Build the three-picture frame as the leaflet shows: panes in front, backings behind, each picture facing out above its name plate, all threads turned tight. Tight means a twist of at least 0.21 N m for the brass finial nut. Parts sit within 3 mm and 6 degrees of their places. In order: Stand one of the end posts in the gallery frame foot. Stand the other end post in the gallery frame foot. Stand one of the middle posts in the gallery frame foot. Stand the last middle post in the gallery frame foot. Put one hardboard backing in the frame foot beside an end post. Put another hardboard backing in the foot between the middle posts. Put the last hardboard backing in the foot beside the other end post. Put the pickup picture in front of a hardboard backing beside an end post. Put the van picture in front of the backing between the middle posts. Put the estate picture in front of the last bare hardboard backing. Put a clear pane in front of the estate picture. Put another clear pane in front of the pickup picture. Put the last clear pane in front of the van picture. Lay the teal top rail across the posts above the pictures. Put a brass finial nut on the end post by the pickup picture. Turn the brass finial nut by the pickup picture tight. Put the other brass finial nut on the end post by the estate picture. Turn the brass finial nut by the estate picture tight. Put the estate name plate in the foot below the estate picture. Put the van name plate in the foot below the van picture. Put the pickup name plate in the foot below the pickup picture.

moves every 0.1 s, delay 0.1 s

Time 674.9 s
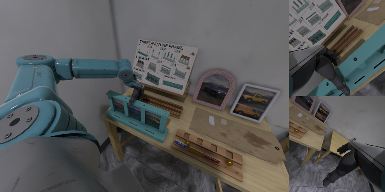C539 R617579217500600500577500564096t515488623i521606624m504606625e592539129 L490608373489598481450478416069t509519619i521435625m504435625e415543335 E551539

hold
hold
L502487499t506489504i500491500m500491500
L505474497500499500500t506483504
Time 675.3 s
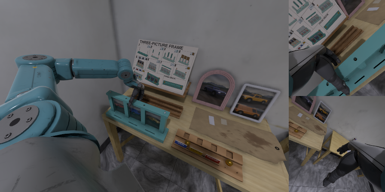C540 R617579217500600500577500564096t515488623i521606624m504606625e592539129 L490608373489597481450478416068t509518620i521435625m504435625e415543335 E551539

L511471493500494499500t505483503
L518477488501488499500t502485501
L529485481503480499500t501488500
L538492475504473499500t500487500
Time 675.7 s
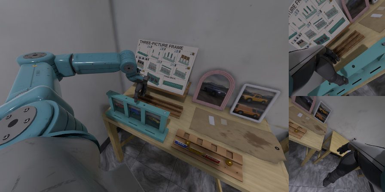C539 R617579217500600500577500564096t515488623i521606624m504606625e592539129 L495597369493598481460479411056t515498624i521426625m504426625e417541336 E551539

L543497471504470499500t500487500
L545499470504469500500t500498500i500501500e566485526
L547500470504469500500t501492500i500506499m500503500e575485522
L547500470505469500500t500498500i499500500m500500501e581487514
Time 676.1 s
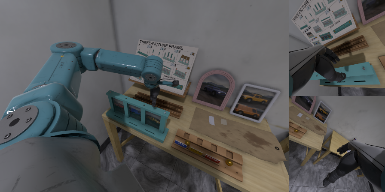C540 R617579217500600500577500564096t515488623i521606624m504606625e592539129 L514596358500599485501485401045t515487624i521426625m504426625e437537346 E551539

L547500469504469501500t500494500i500498500e584493505
L547500469504469502500t500493499i500501500m500501500e586495495
L547501468504469502500t500497500i500499500m500499500e584491485
L548500469504469502500i500499500e581483474
